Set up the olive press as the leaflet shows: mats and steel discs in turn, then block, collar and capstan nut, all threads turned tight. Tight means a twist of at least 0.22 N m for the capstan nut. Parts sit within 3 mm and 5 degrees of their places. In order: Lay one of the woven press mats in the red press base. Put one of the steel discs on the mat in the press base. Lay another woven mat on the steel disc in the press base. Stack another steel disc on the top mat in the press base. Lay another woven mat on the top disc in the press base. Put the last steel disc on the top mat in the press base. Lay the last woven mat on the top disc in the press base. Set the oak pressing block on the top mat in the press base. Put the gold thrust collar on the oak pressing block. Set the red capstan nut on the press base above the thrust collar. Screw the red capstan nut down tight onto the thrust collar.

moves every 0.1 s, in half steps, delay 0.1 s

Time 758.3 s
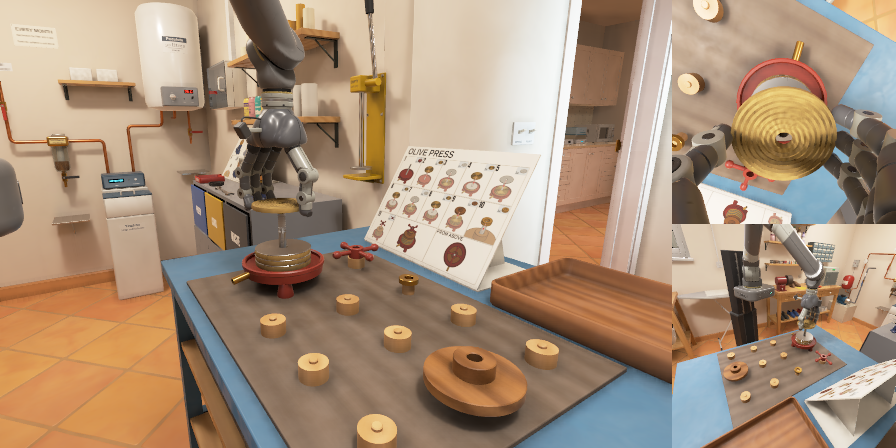C514 R473537443498600501420498560108t500433676i530558678m500565677r470557678e446408369

R500558500
R500578500
R500570500
R500546500
R499520498
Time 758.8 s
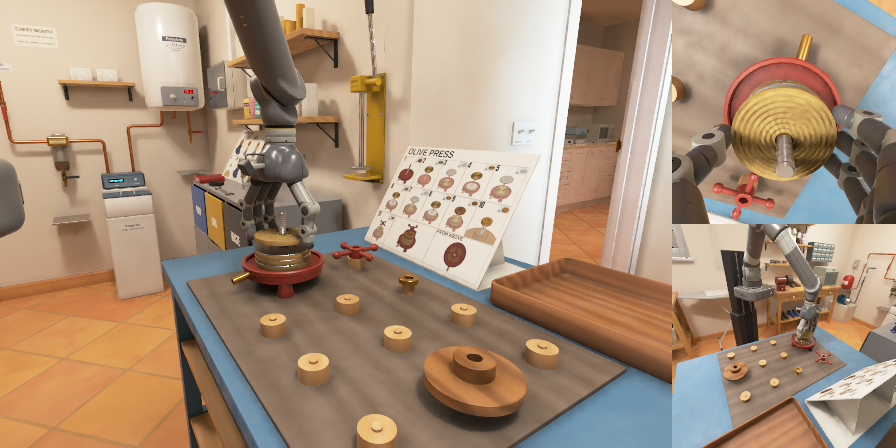C514 R473555443498600501420498560108t500433676i530558678m500565677r470557678e453417375

hold
R499500498
hold
R500500500t500511501i500497500
Rt500505502i500507501m500493502r500507501
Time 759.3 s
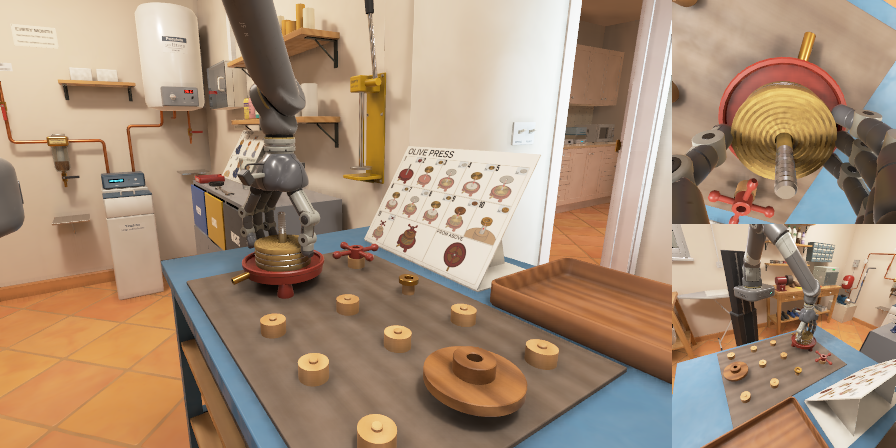C514 R473557443498600501420498560108t500433676i530558678m500565677r470557678e453417376

Rt500494503i500529499m500501503r500526500
Rt500484502i500549491m500516502r500554488
Rt500476499i500550484m500520501r500548486
Rt500480497i500537481r500536483
Rt500490498i500518488m500512498r500520486
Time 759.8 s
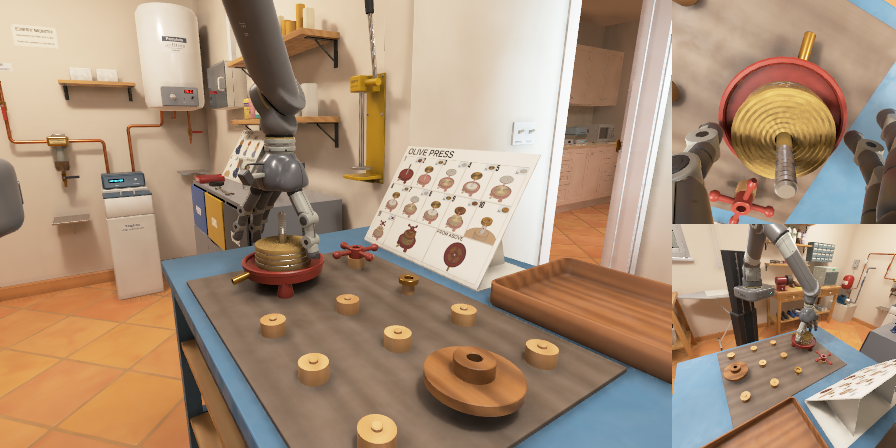C514 R473557443498600501420498560144t500416678i530609669m500582680r470609669e453417376

Rt500496499i500511491r500513490
Rt500497499
R500496500r500503498
R501480497
R506458493t500504500m500496500
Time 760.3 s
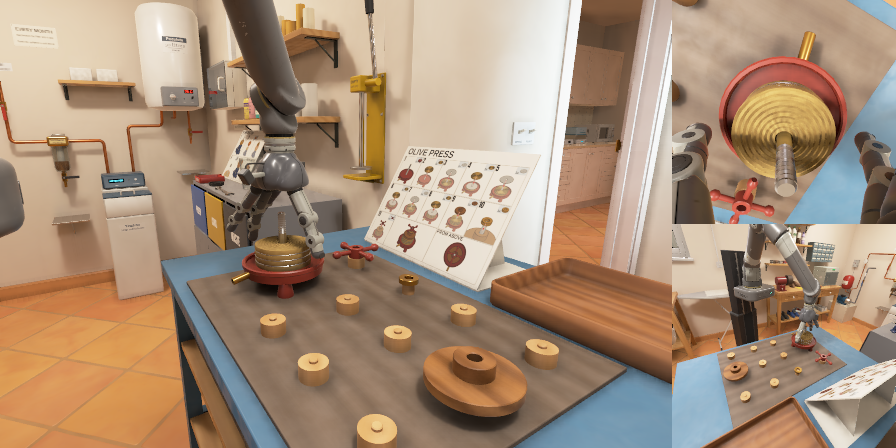C514 R473556443498600501420498560152t500408676i530624657m500590678r470625656e453417375

R516434477t500512500m500488500e483468457
R529422461t500512500e479462443
R543426444t500510499m500490499e480462439
R553440431t500502500m500501500e484470439
R562462422t500501501i500497502m500494501r500498502
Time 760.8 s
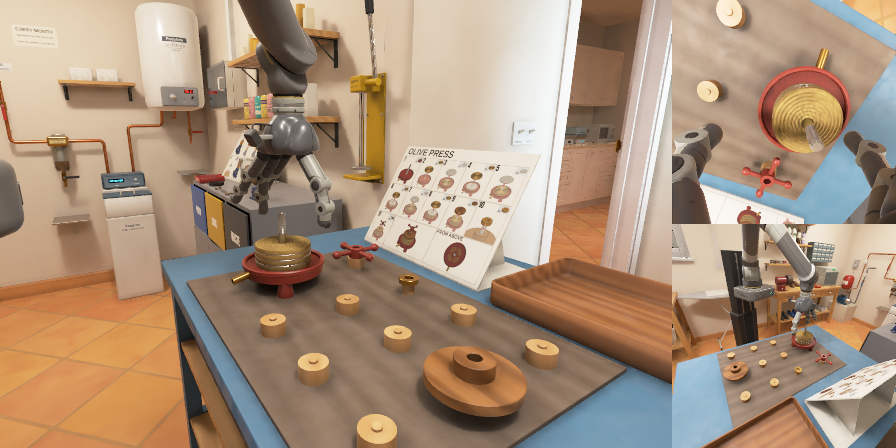C514 R482536430499600502420498560132t500421676i530625657m500577678r470625657e447406360

R566482416t500500499i500501500m500497500r500499500
R567498414t500502499m500497499
R565508414t500504499i500502499m500499499r500501499
R566514416t500503501i500500501m500495501r500503497
R566518416t500508502i500494505m500487502r500501499
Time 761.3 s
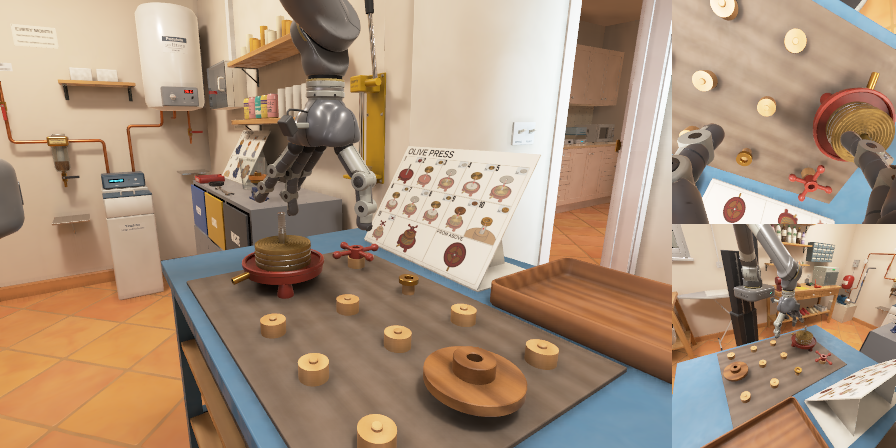C514 R498535409498600502420498560128t500423676i530625656m500574678r470620661e448406349

R566524416t500501500i500499501m500497500r500504496
R564528417i500503497m500504499
R562528418i500505496r500505496
R562530418i500504496r500505496e528530459
R563532420r500505496e530534458
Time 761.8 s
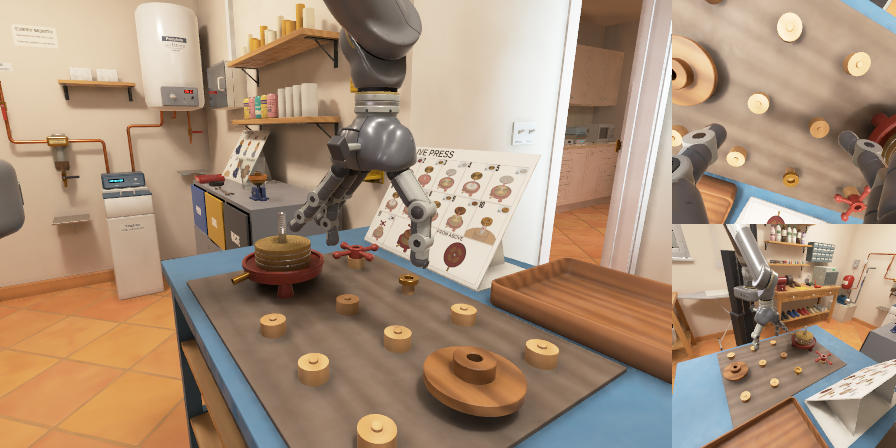C514 R516542386498600501420497560124t500424676i530623659m500572678r470621660e454411339

R562534418i500501499e527534462
R562534418e528536464
R561536421e529540466
R562540422e527544468
R557542427e526546471
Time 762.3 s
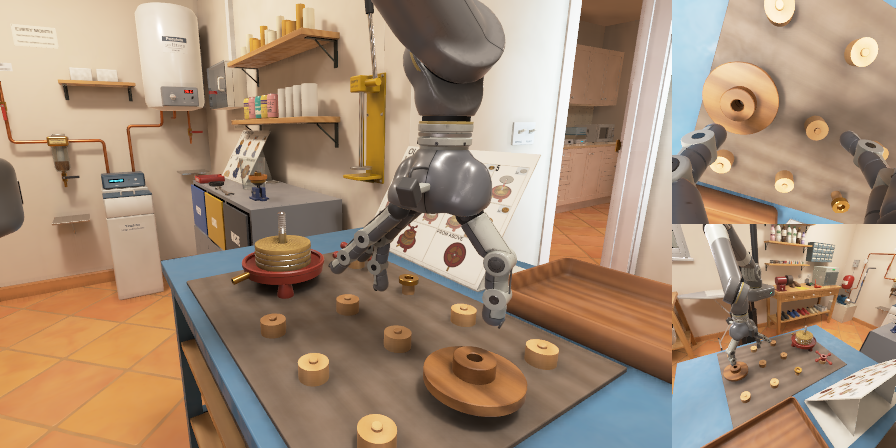C514 R533552363498600502420497560125t500425676i530625657m500573678r470625657e463422328

R542538446e521538478
R523530468
R510516487
R503506497
hold
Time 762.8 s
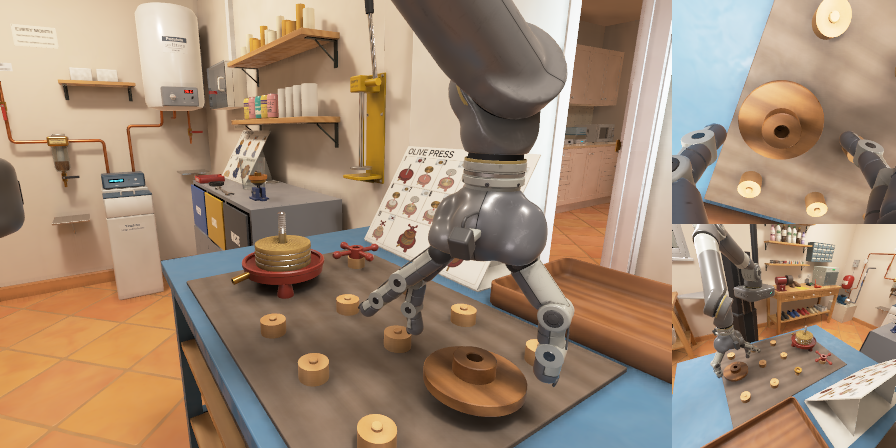C514 R541560352498600502420497560125t500425676i530624657m500573678r470625657e468432322

hold
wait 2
R500518500
R500538500
R501544502
R498538501t500504500m500496500
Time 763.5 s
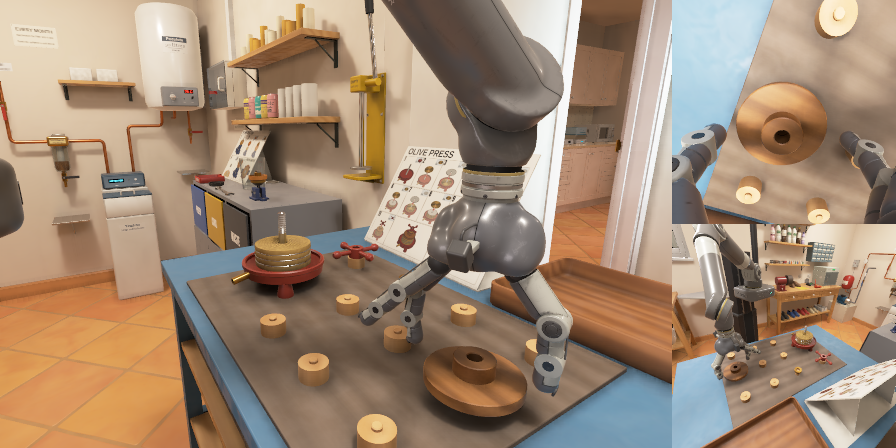C514 R541564352498600501420498560125t500425676i530624657m500573678r470625657e470434323

R498522501t500512500m500488500
R498510501
Rt500509500m500495500
Rt500498501m500494501r500499500
Rt500506502i500496504m500480501r500496504
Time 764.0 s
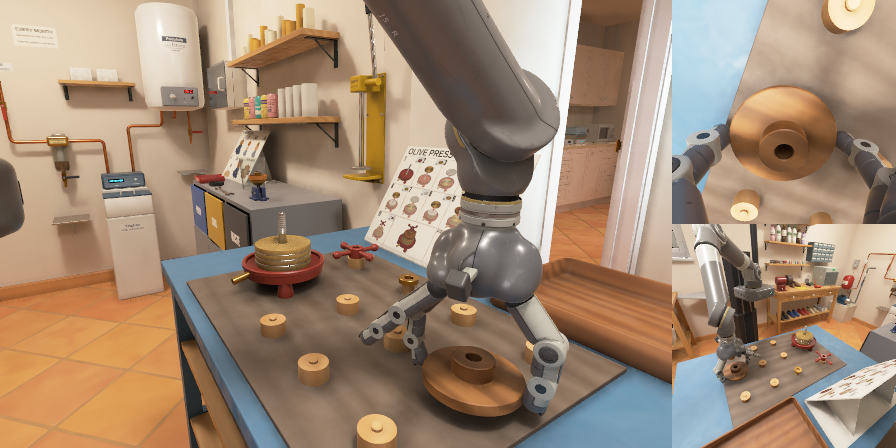C514 R541570352498600501420498560110t500432676i530624657m500566678r470625657e472437323

Rt500516502i500493506m500466499r500493506
Rt500522501i500493506m500466498r500492506
Rt500526500i500492506m500464496r500492506
R502498499t500526499i500492506r500492506
R500488500i500492506r500492505
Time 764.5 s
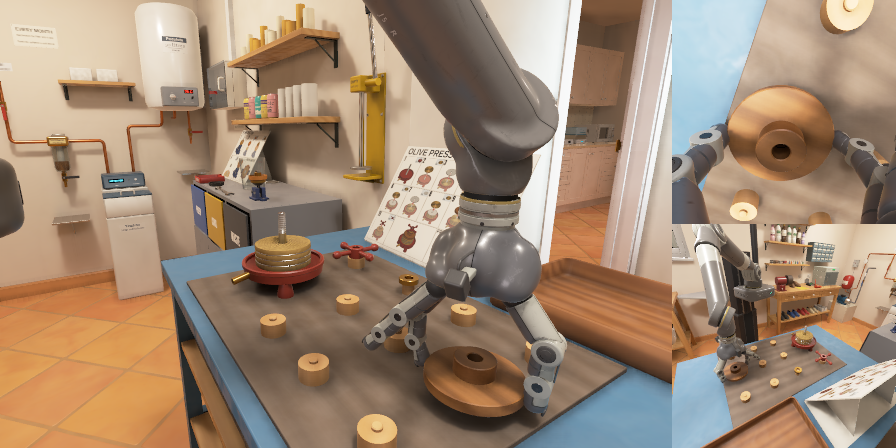C514 R540570352498600501420498560107t500431677i530616665m500561679r470615665e471437323

R497474503t500524500i500492505r500492505
R485452520t500524500i500492505r500492505
R469438540r500492505
R454438560i500494503r500492505
R444448571i500495503r500493504
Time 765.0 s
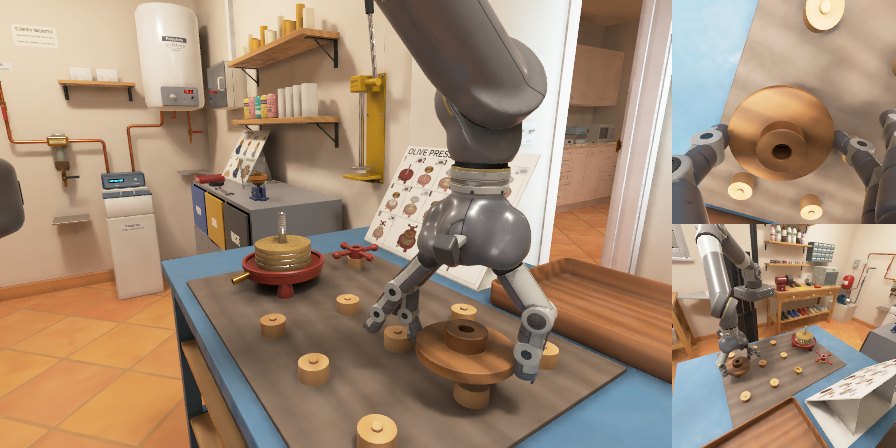C514 R536559358499600501420498560107t500432676i530605672m500561679r470603673e466426326

R442456576
R440460577i500496502r500497501
R439464579e474464531
R437466580e474468531
R439468579i500498500r500498501e474470535
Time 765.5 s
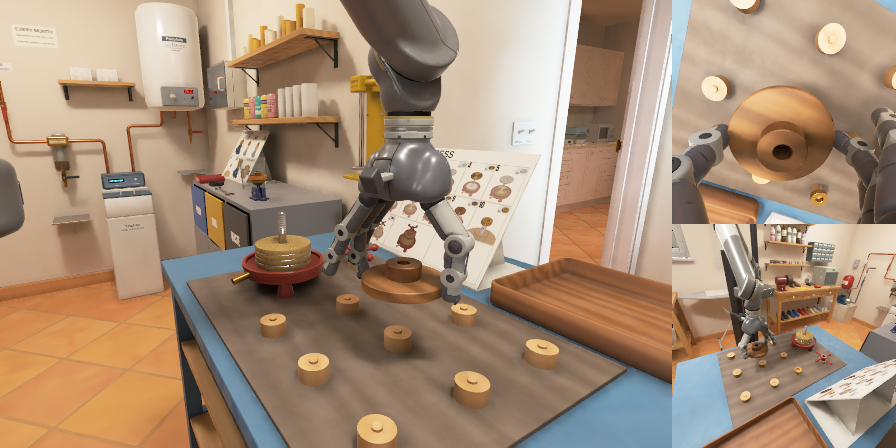C514 R522548378499600501420499560107t500432676i530598675m500562679r470596676e459416334

R438470582e475474537
R437470580t500525500i500497501e475476537
R437470580e475478537
R437472580e477480536
R437474580e479484538
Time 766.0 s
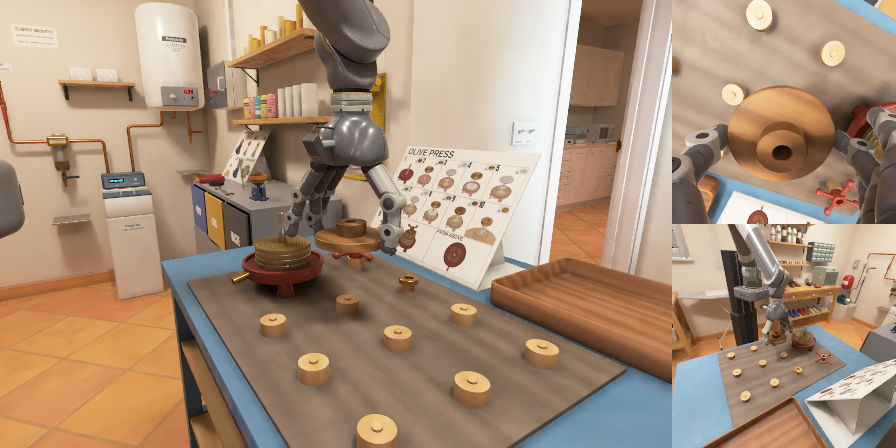C514 R505540401499600501420499560107t500431676i530595676m500561679r470595677e452408345

R437474580e479486538
R437476580e482490539
R438482582e485494541
R437488585e489500544
R436496583e492504545
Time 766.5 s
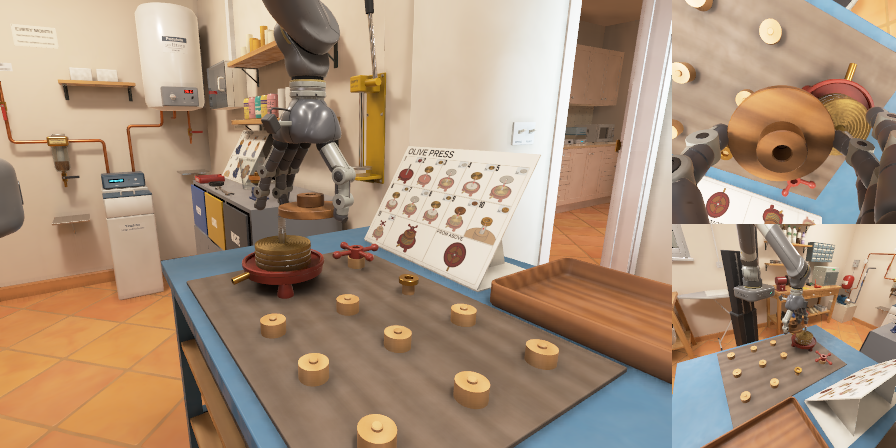C514 R486533426499600501420498560107t500431676i530594676m500561679r470595677e446405359

R439500579e494508546
R451500563e497508538
R468500541
R484500518
hold
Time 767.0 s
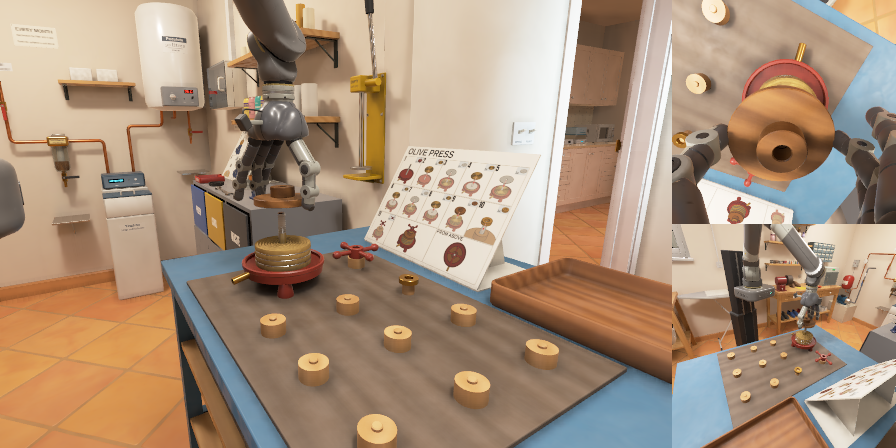C514 R473533442499600501420498560107t500431676i530594676m500561679r470595677e445406367

hold
hold
hold
R500512500503500501500
R500526500
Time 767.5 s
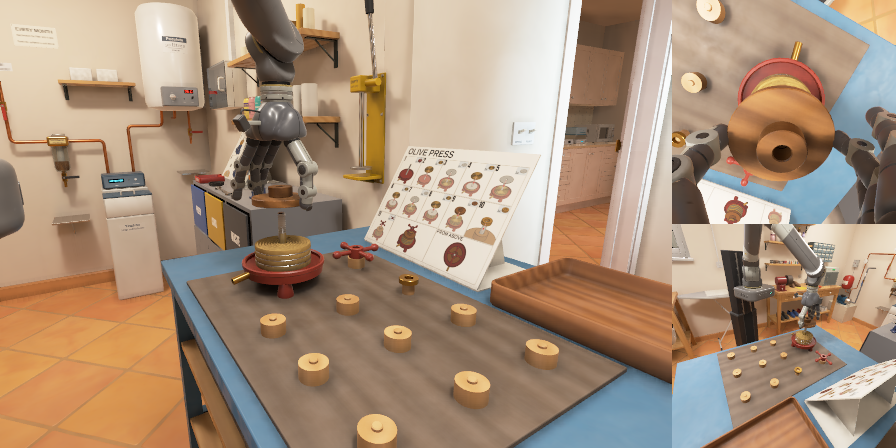C514 R473533443498600501420498560107t500431676i530594676m500561679r470595677e445406367

R502532499
R500532500
R498550501502500499500
R500570500t500519501m500473498
R500564500t500506500m500491500
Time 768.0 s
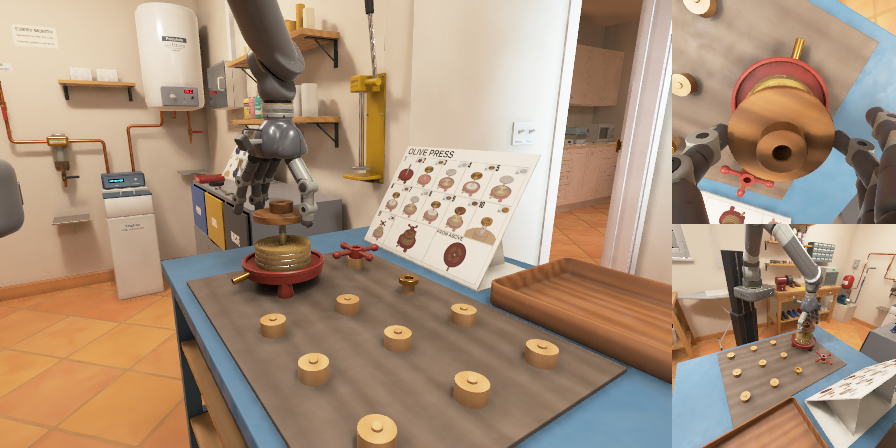C514 R473543443498600503420497560107t500431676i530594676m500561679r470595677e449411370

R500542500t500499500m500501500
R500518500t500498500m500502500
Rt500497500m500502500
hold
hold
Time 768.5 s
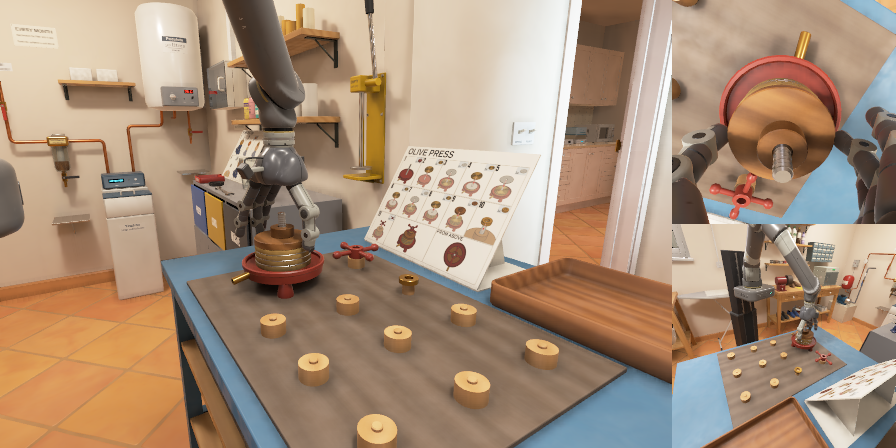C514 R473554443498600503420497560113t500428676i530594676m500565678r470595677e453416374

R499490498t500501500
R505478498t500497500i500530480m500497500r500530480
R524470494500502500500t500504500m500489500
R542468492500506500500i500525483m500501500
R550482489498516501500
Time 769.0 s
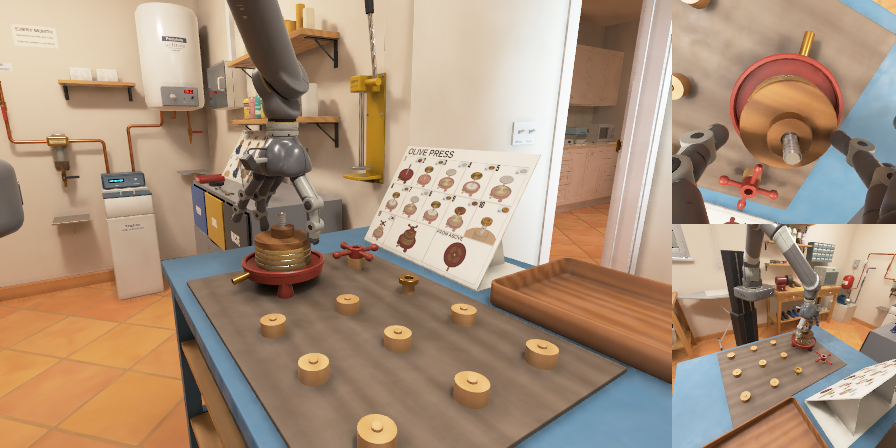C514 R476549442498600503421497561108t500428676i530619661m500559678r470620661e452414372

R552498490498524501500t500503500
R552506490500526500500t500503500
R552506488500528500500t500506500
R552506488500528500500t500510500
R552506490499526498500t500511500
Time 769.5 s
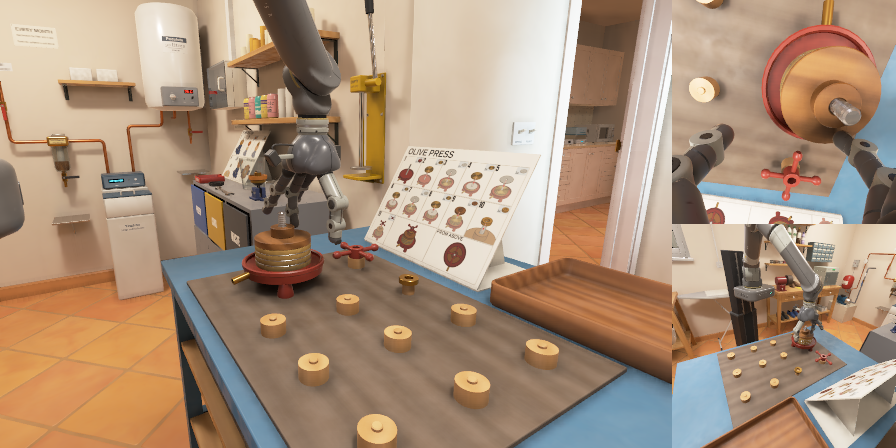C514 R491548439498600503437497578108t500434676i530625657m500565678r470624657e455416370

R552506490499526498500t500509500
R552506488500528500500t500506500e520520496
R552506488500528500500t500504500
R553506487500526500500t500504500
R552506490500526500500t500505500
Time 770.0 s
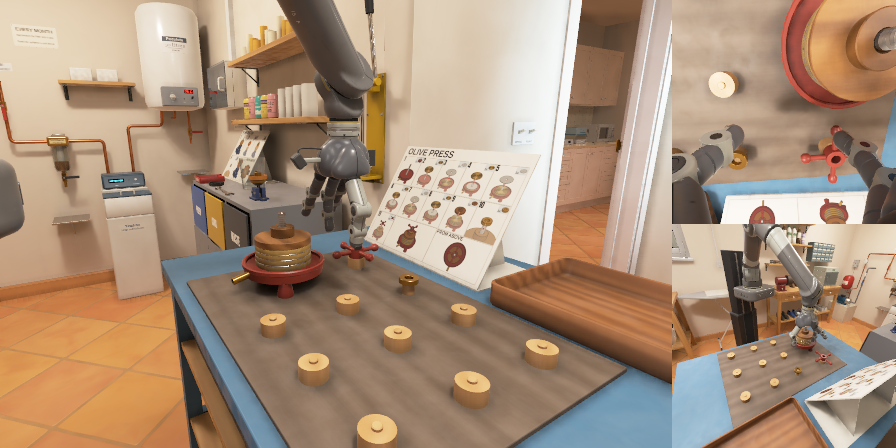C514 R505550436499600503460497592098t500444676i530625657m500565678r470624657e459421369

R552506488499526498500t500505500
R552508488499526498500t500505500
R552508490500528500500t500508494
R551510491500528500500t500510488
R552512488499526498500t500511485
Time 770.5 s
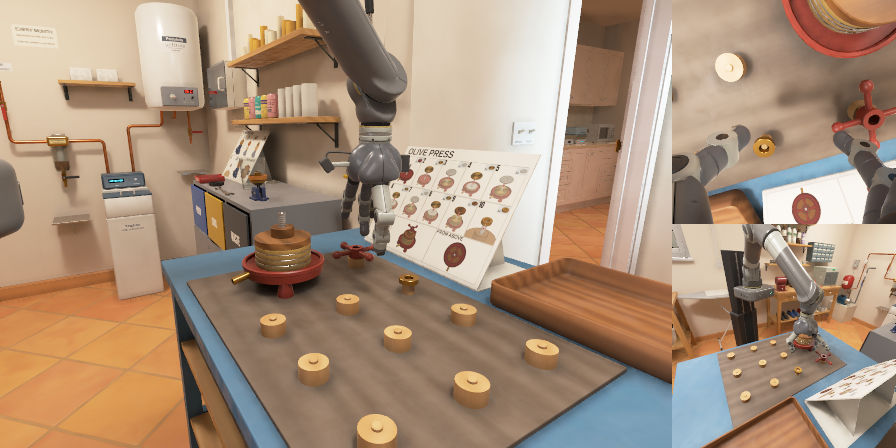C514 R520552432499600502485498599089t500453674i530625657m500565678r470624657e464427371

R550514489499526498500t500511487
R548518490502526499500t500508498i500498502m500491500r500498502
R544528491502524499500t500496504i500500501m500498500r500501500
R539534489499518498500t500499500m500491500
R524530496499510498500t500502494m500489499
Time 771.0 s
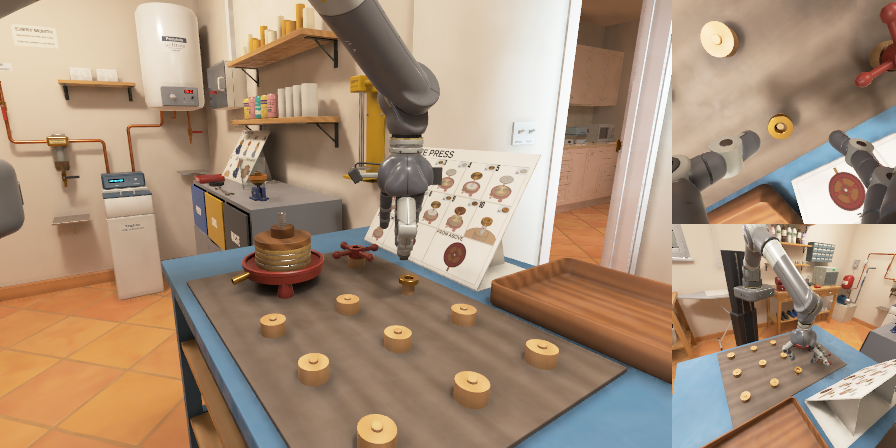C514 R533558429500600502510498600075t500462665i530625657m500561678r470624657e469436372

R511524500
R502514499m500488497
Ri500501499m500488490
Rt500499504m500487486
Rt500492511m500488486
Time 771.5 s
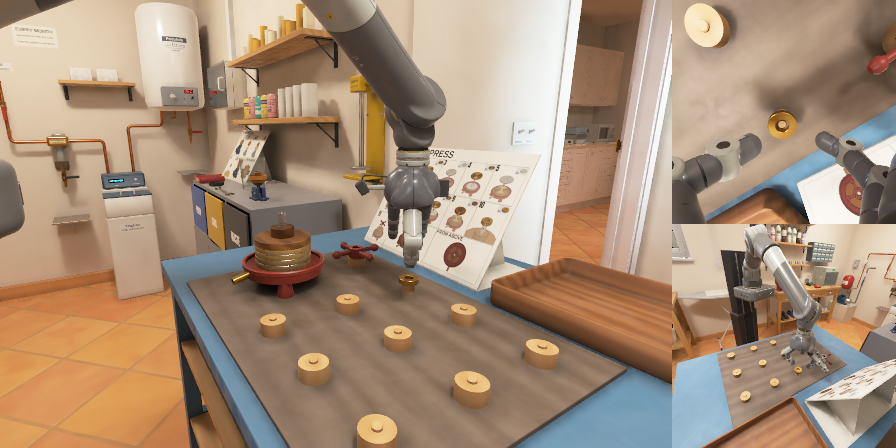C514 R535562429501600502512498599052t500466657i530623658m500542672r470625657e471441374

Rt500497507i500500499m500493500r500498502
Rt500495502i500502498m500499496r500499500
Rt500501493m500498497
Rt500502494m500500495
Rt500504496m500499498r500503497
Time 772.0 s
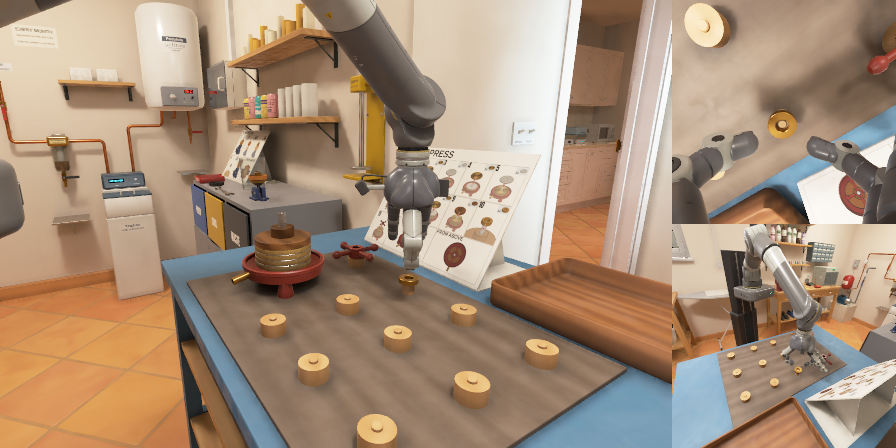C514 R535562429501600502512498599047t500462661i530622660m500533661r470620661e471440374

Rt500504497i500502498m500494497r500504497
R500508500t500500499i500503498m500499500r500505495
R500528500t500499502i500502498m500497499r500504496
R500542500t500500501i500503497m500503501r500503497
R500544500
R500532500t500506500i500501499m500493501
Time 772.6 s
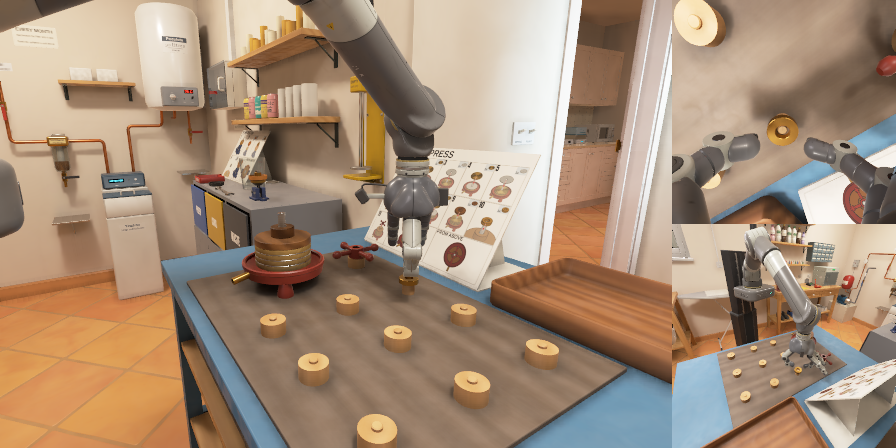C514 R535568429500600502512498599042t500465658i530624658m500530659r470624657e472444374

R500518500t500510500m500488501
Rt500503500m500499500
Rt500504499i500498502m500498498r500497502
Rt500504498i500493506m500498497r500493506
Ri500493506r500493506
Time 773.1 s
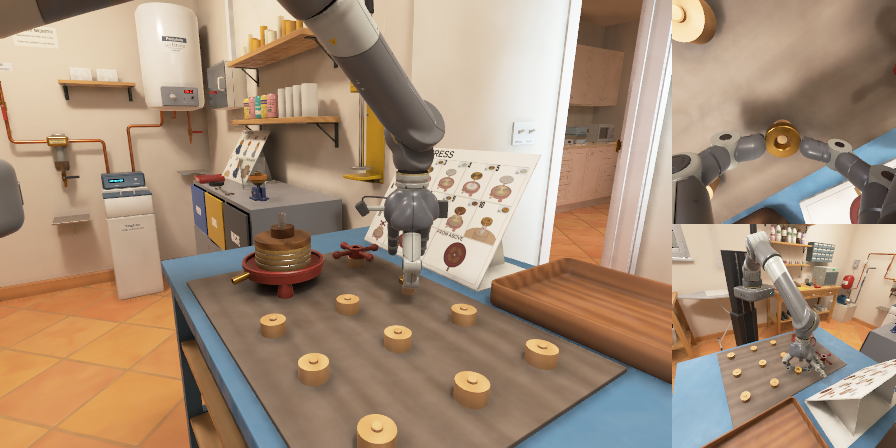C514 R536572429501600502512498599032t500470658i530625657m500526660r470624657e473447375

Ri500492506m500497499r500494505
Rt500503499i500492506m500496499r500492506
Rt500504499i500492506m500495499r500492506
Ri500492505m500494498r500492505
Rt500505498i500492505m500493497r500492505
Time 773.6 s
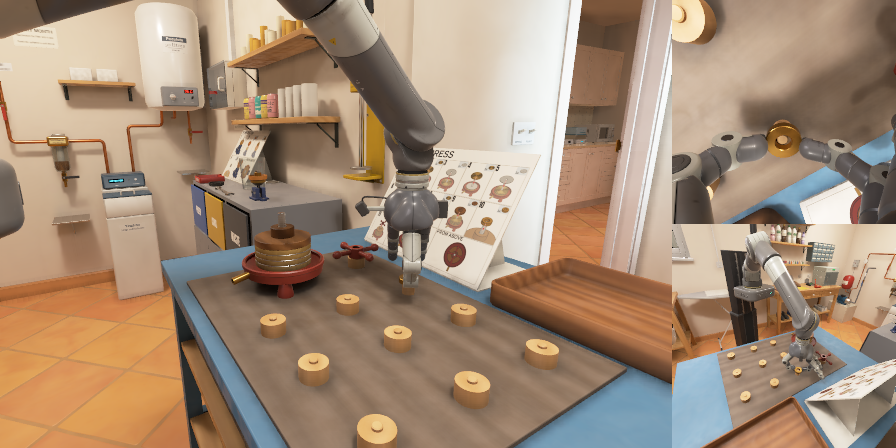C514 R536572429501600502512498599030t500472658i530613666m500525659r470613666e473447375

R500496500i500492505r500492505
R500484500i500492505r500492505
R494460501i500492504r500492505
R484430503
R466416506
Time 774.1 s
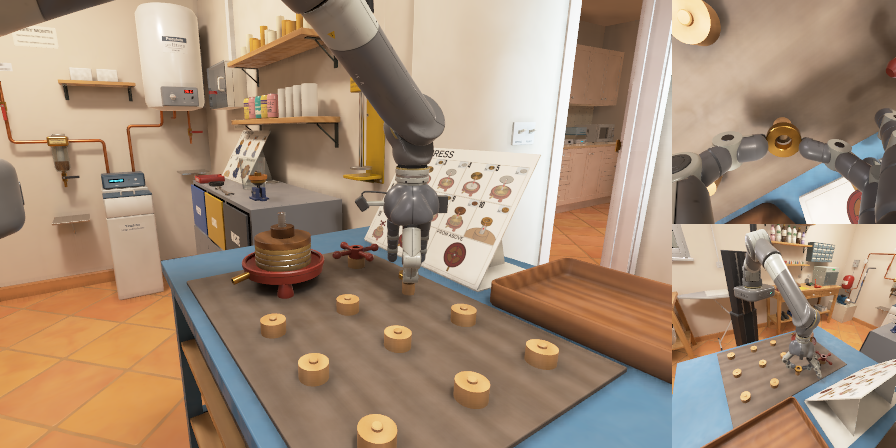C514 R535568429501600502512498599029t500472658i530601674m500525659r470601674e472443375

R440422513t500505498i500496501e465430485
R419438518e460430489
R406454520e454434499
R399466523e451440504
R396470522e450446505
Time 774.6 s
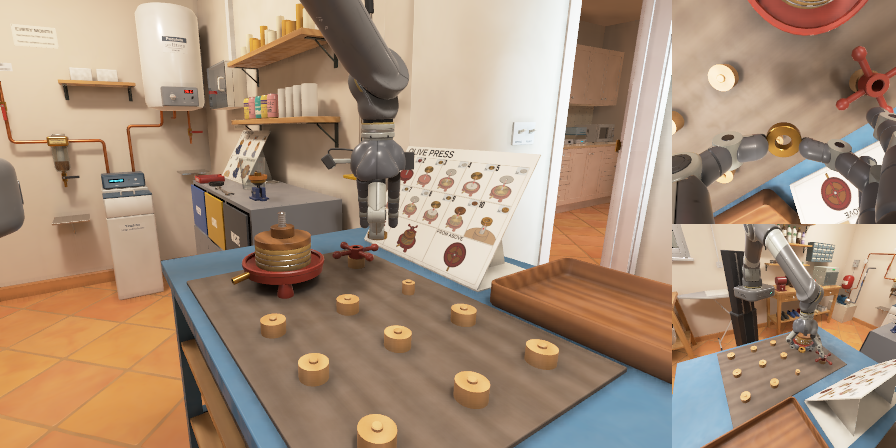C514 R515549433501600502512497599029t500472658i530594676m500525659r470598675e458421372

R396470522
R398470521
R398470521
R398470521
R409474521
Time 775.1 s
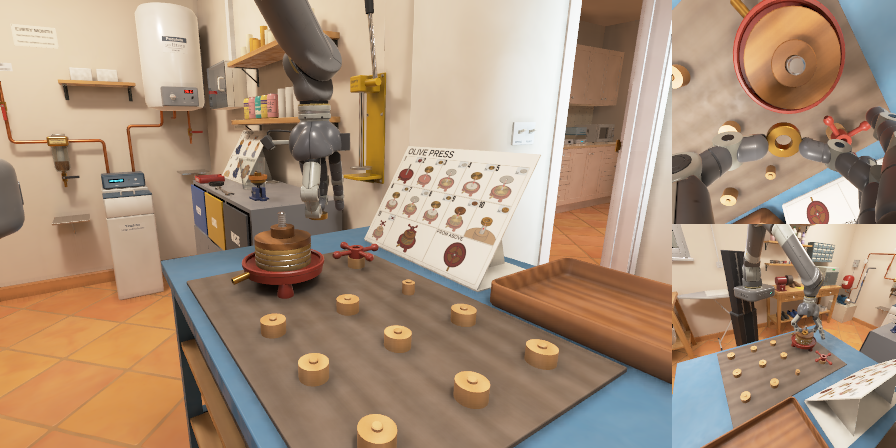C514 R489541439501600502512498599029t500472658i530594676m500525659r470598675e446410374

R432480515
R459488507
hold
R498500501
hold
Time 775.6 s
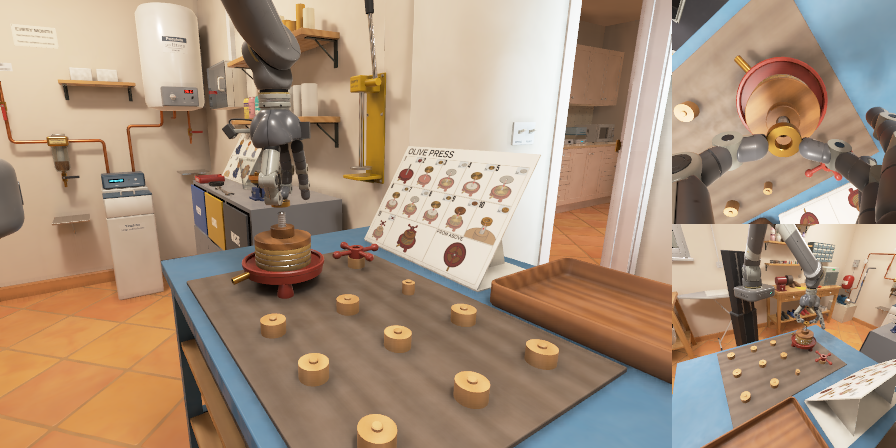C514 R473537443501600502512498599029t500472658i530594676m500525659r470598675e437404374

R500500500501500502500
hold
hold
R500510500
R499522498
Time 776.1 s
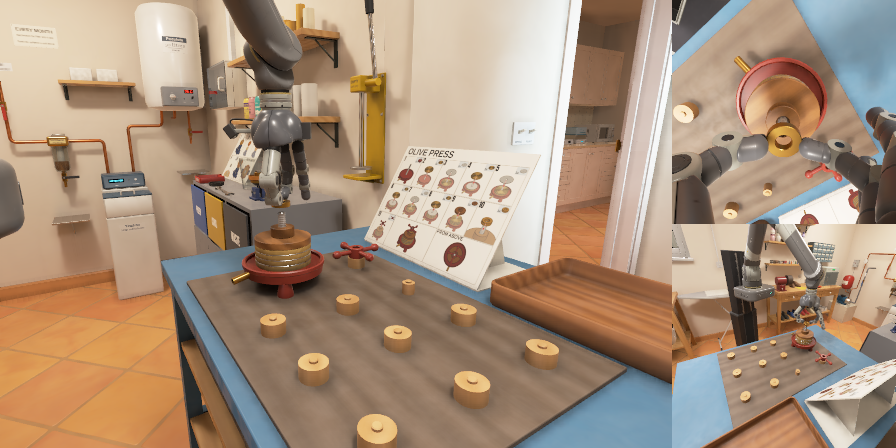C514 R473537443500600502512498599029t500472658i530594676m500525659r470598675e438404374

R499528498
R500528500
R500532500
R500532500t500504498m500494498
R500518500t500501499m500498499
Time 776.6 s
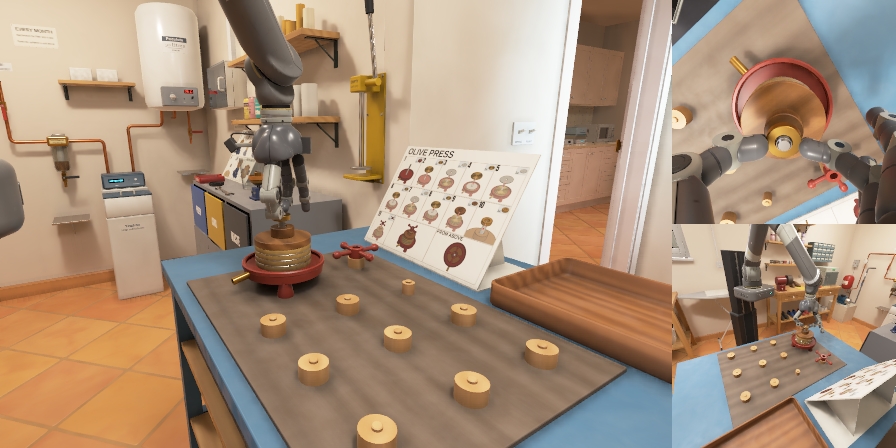C514 R473545443500600502512498599029t500473658i530594676m500525659r470598675e442408378

R500504500t500499500m500501500
Rt500497500m500502500
Rt500496500m500504500
Rt500494500i500510495m500505500r500509495
Ri500516492m500505500r500515491
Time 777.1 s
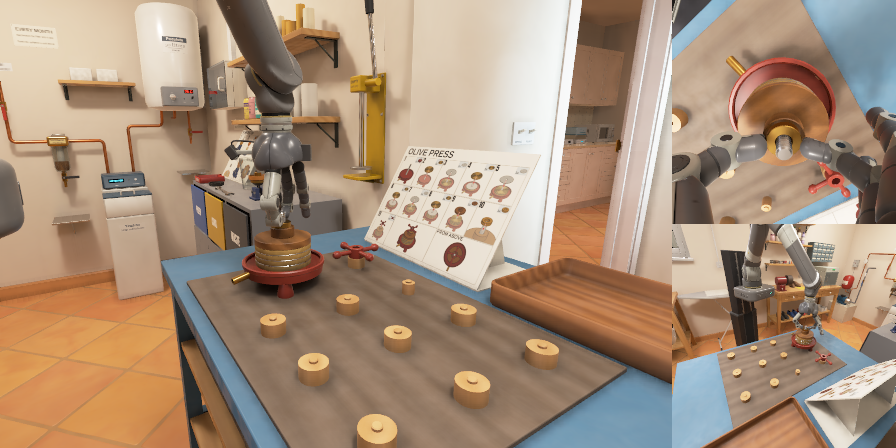C514 R473547443500600502512498599033t500471658i530594676m500527660r470598675e442408378

Ri500522488r500516490
Ri500516490r500514490
Ri500513490r500512491
Ri500506495r500509492
Ri500504497r500506495
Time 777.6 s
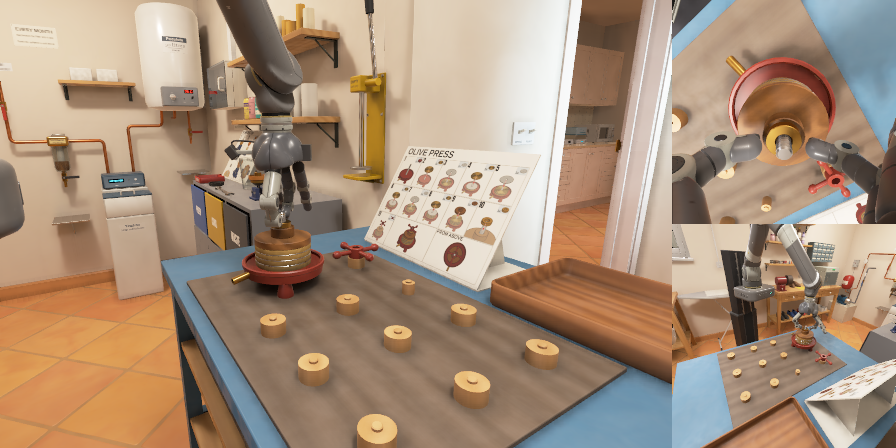C514 R473547443500600502512497599042t500466658i530616664m500531660r470618663e442408378

Ri500504497r500503497
Ri500505496r500502498
hold
R501498502
R509486505i500502498
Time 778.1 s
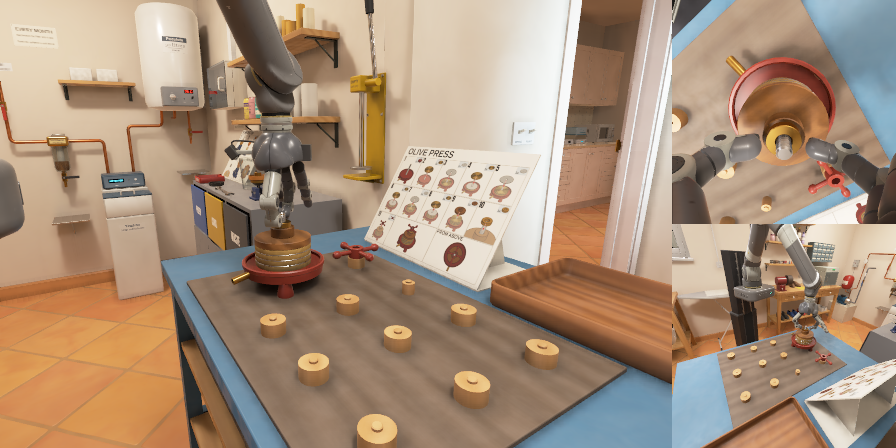C514 R473547443500600502512498599043t500466658i530623659m500532660r470624657e442408378

R518476512
R545486528
R570506545498502501500
R581524554498506501500
R581534554498508501500
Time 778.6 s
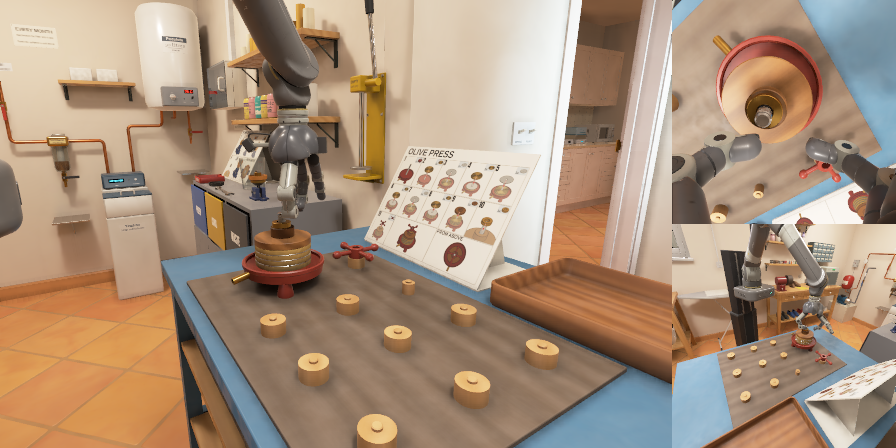C514 R483544449500600502513498599043t500466658i530625657m500532660r470625657e446413381

R579534550499510498500
R579536550499510498500
R577540551499508498500
R570544545
R546544530501502497500e524568524
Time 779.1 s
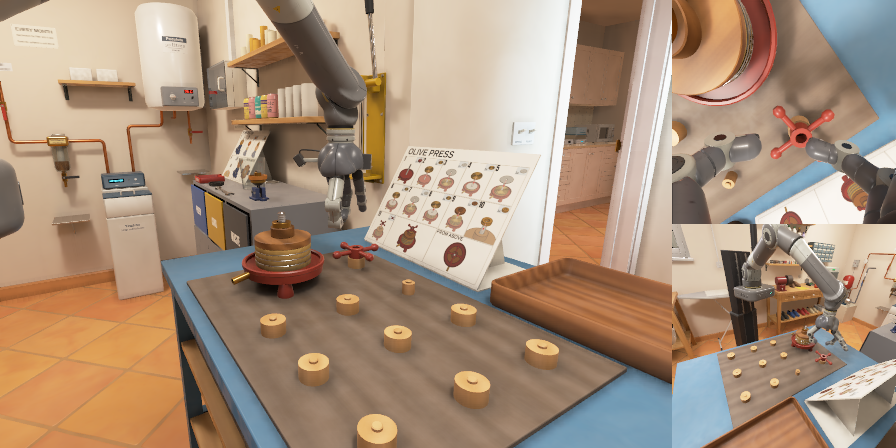C514 R505554463499600499521501598043t500466658i530625657m500532660r470625657e457434393

R522538514
R508520503
R501506502
R500500500
hold
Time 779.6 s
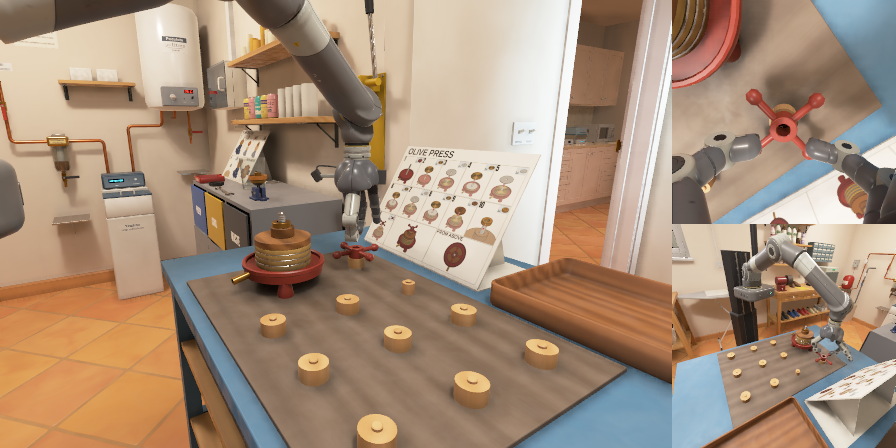C514 R512562467500600500522500597043t500466658i530625657m500532660r470625657e461445397

hold
R500518500
R500538500
R500546500500502500500
R500540500t500505500m500496500
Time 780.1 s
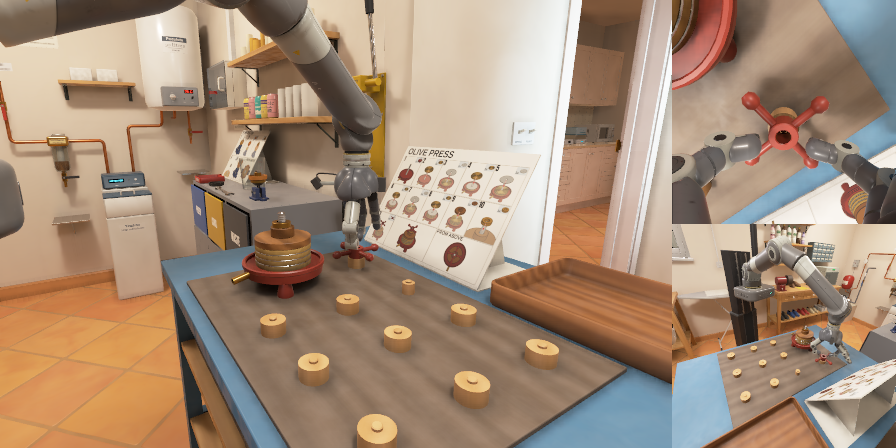C514 R512567467500600500522500597043t500466658i530625657m500532660r470625657e461448398

R500524500t500511500m500489500
Rt500504499i500498502m500495499r500498502
R500500500t500502500i500500499m500498500r500501500
Rt500500499i500499500m500497499r500500501
Rt500505497i500495504m500488495r500495504
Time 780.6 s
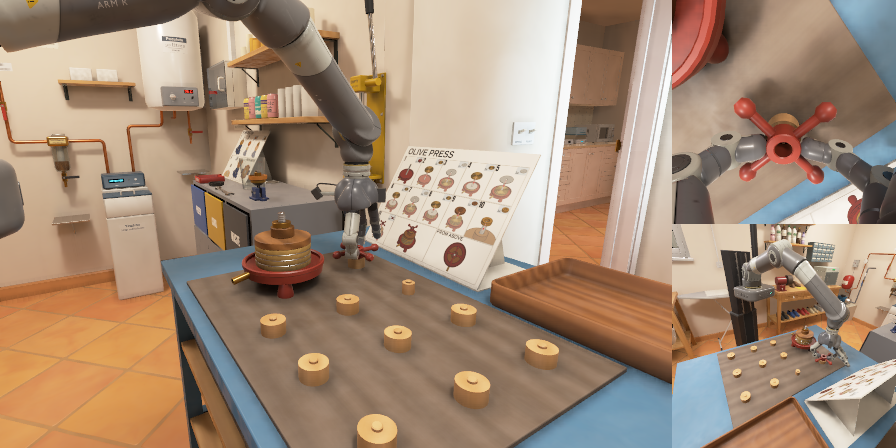C514 R512572467500600500523500597031t500471658i530623658m500526659r470625657e462451399

Rt500510495i500494505m500481491r500492507
Rt500511495i500493506m500481491r500492506
Rt500513495i500492506m500481491r500492506
Ri500492506m500481491r500492506
Ri500492505r500492505
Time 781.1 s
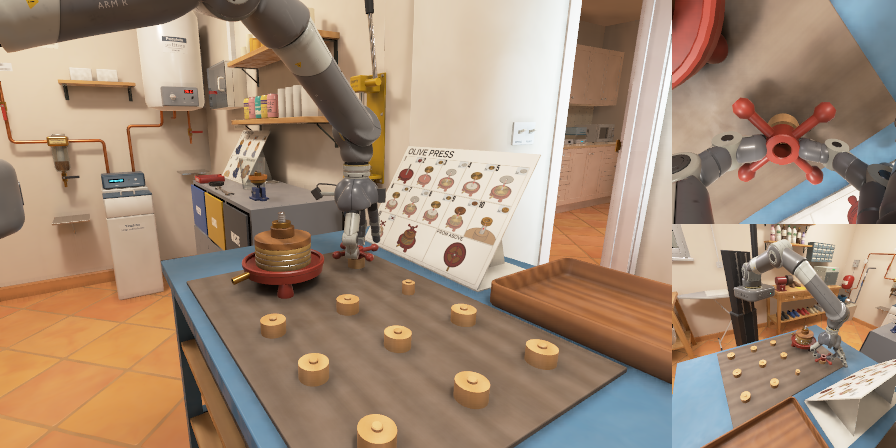C514 R512572467500600500523500597027t500473657i530615665m500522659r470614665e462451399

Ri500492505r500492505
R500498500i500492505r500492505
Ri500492505r500492505
Ri500492505r500492504
Ri500491504
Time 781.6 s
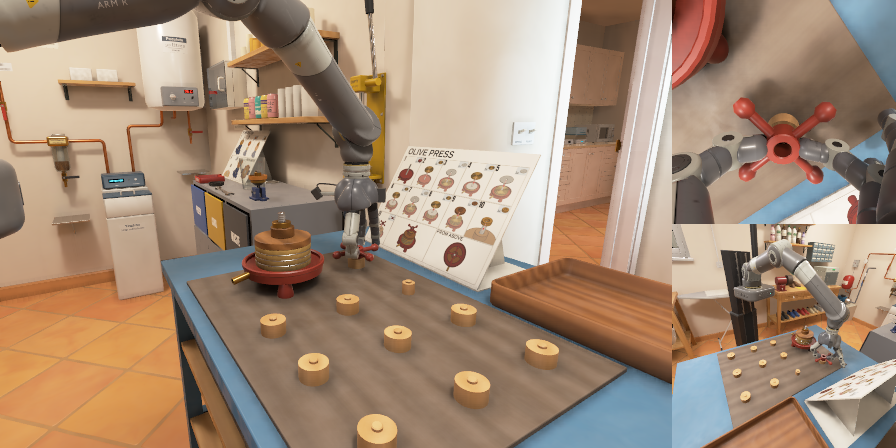C514 R512572467500600500523500597027t500473657i530603672m500523659r470602673e462451399

hold
R500492500i500495502r500496502
R500480500
R493458494
R482434488
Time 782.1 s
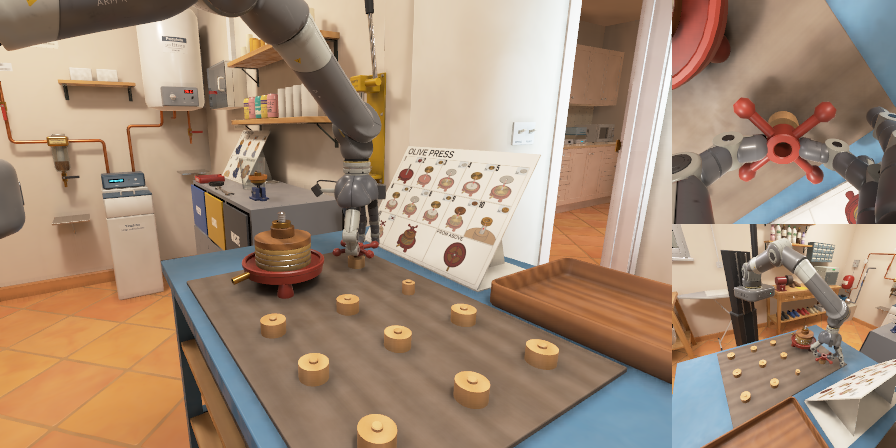C514 R512569467500600500523500597027t500473657i530595676m500523659r470595676e462450399

R467416480
R451414469500498500500
R439420461499494503500
R433428457499492503500
R430434455498494501500
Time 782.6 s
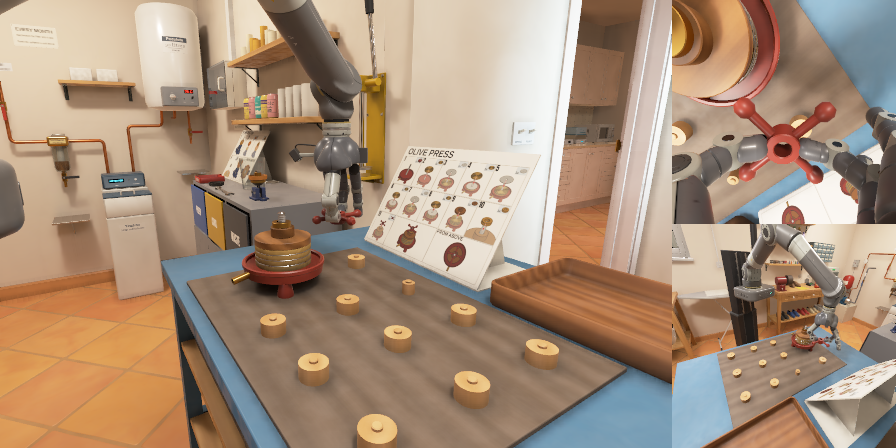C514 R499548460500600501520499598027t500473657i530594676m500523659r470595677e455428390

R427436454498494501500e457426451
R424448453499492503500
R423468449499492503500
R430488455
R446504467
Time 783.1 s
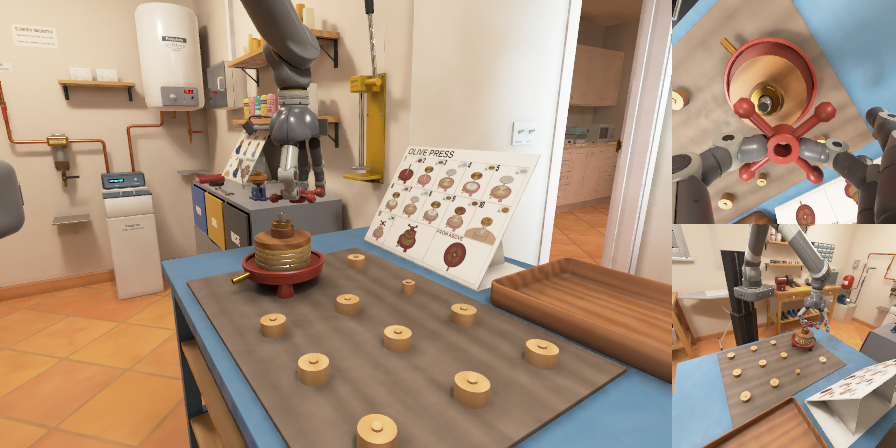C514 R479535447501600501514499599027t500473657i530594676m500523659r470595677e442408377

R468510481
R488506492
hold
hold
hold
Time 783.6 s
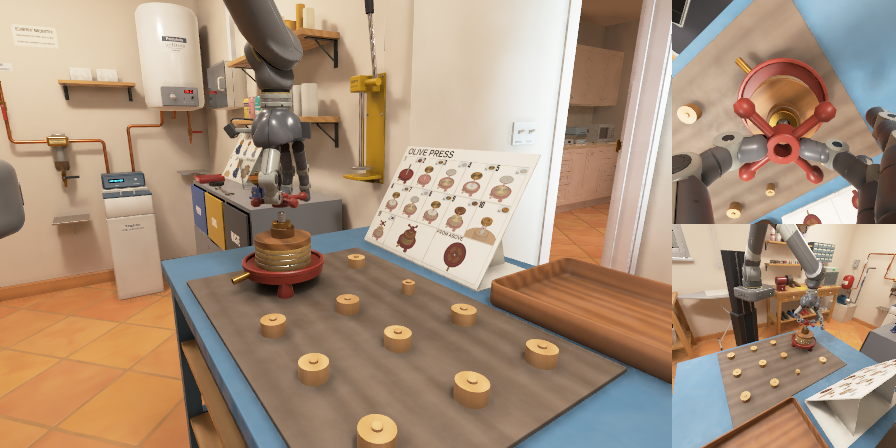C514 R473537443500600501514499599027t500473657i530594676m500523659r470595677e438404375

hold
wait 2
R502508499
R502516499
R502518499
R500514500500502500500
